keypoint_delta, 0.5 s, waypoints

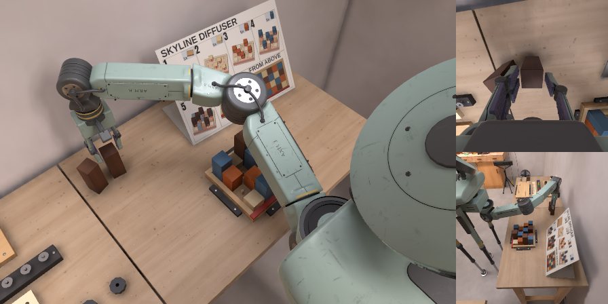R -325 779 574, 0 100 0, 82 0 57, 50. Base. Camera 1749, 0 81 59, 100 0 0

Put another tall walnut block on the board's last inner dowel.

R505499499517499511484500489 B500501500
